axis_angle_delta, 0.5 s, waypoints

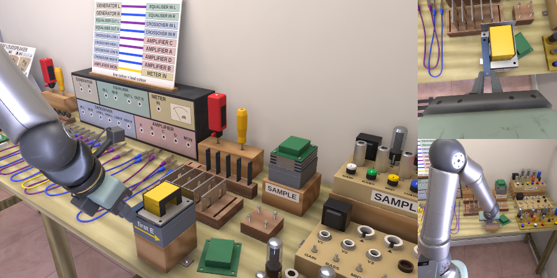R 369 -245 128, 51 0 -86, 0 -100 0, 15. Camera 22 -727 539, 72 56 -41, 61 -79 -3

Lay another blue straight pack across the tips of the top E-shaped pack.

position: 0.0 -0.2 -0.5; rotation: 0.17 0.65 0.74 0.2; gripper: 0.0
